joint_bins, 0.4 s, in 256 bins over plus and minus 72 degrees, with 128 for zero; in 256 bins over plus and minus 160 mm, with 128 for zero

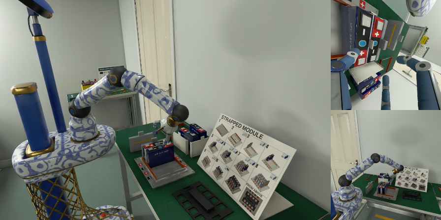R joints 50 52 1 72 29 98 -133, 432 -248 189, -1 77 -64, 24 62 75, 81, tips 0 -73 147, 32 18 147, -32 18 147. Torso joints 580. Base. Camera 33 -1170 665, 39 86 -34, 90 -43 -6

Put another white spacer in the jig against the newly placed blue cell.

99 113 113 140 125 99 191 107 128 136 128 126 126 128 130 126 128 128 128 128 128
